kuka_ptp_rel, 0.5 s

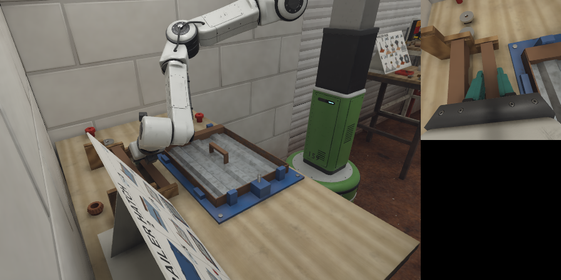R joints 20 79 -125 79 66 -95 -21, 889 -50 37, 0 -70 -71, -100 0 0, 30. Torso joints 520. Base. Camera 1095 696 493, -47 -74 -48, -83 55 -4

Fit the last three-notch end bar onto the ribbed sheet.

PTP_REL {A1 1.53, A2 4.10, A3 1.07, A4 5.04, A5 2.41, A6 -2.11, A7 0.72}
GRIP(0.0)
